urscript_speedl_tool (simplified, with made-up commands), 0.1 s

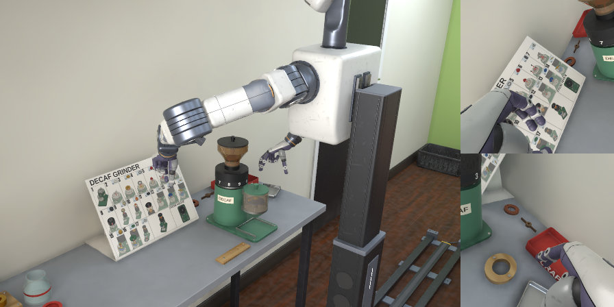R 215 822 1975, -8 96 -27, -96 0 27, 96, tips 15 -10 124, 24 104 125, 6 104 125, -10 40 66, -21 39 59. L -184 669 1487, 0 100 0, 27 0 -96, 29, tips 15 -24 124, 24 -69 125, 6 -69 125, -10 -40 66, -22 -39 60. Base. Camera 961, 1 36 93, 100 -3 0

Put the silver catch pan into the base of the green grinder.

right: speedl(in_tool([-0.209, 0.037, 0.068, -0.02, 0.21, 0.06]), a=5)
right: rq_move(0)
right: set_thumb([0.000, 0.000, 0.000])
right: set_index([0.000, 0.000, 0.000])
right: set_middle([0.000, 0.000, 0.000])
right: set_ring([0.000, 0.000, 0.000])
right: set_little([0.000, 0.000, 0.000])
left: speedl(in_tool([0.000, 0.000, 0.000, 0.00, 0.00, 0.00]), a=5)
left: rq_move(176)
left: set_thumb([0.000, 0.000, 0.000])
left: set_index([0.000, 0.000, 0.000])
left: set_middle([0.000, 0.000, 0.000])
left: set_ring([0.000, 0.000, 0.000])
left: set_little([0.000, 0.000, 0.000])
set_base([0.000, 0.000, 0.00])
